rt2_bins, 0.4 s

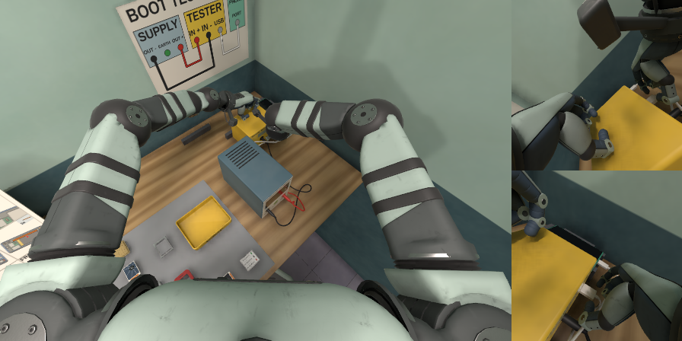R 633 -55 848, 23 35 -91, 65 -75 -13, 18, tips 14 18 90, 14 60 91, 5 36 62, -8 34 55. L 688 30 905, 15 -29 -94, -68 66 -32, 15, tips 14 -20 91, 14 -59 92, 5 -36 62, -9 -34 56. Base. Head 1 60. Camera 121 3 1468, 50 1 -87, 2 -100 0

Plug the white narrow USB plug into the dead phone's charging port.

0 117 115 141 128 128 128 202 128 129 128 128 128 128 128 128 128 128 128 128 128 128 128 128 128 128 207 128 128 128 128 128 128 128 128 128 128 128 128 128 128 128 128 128
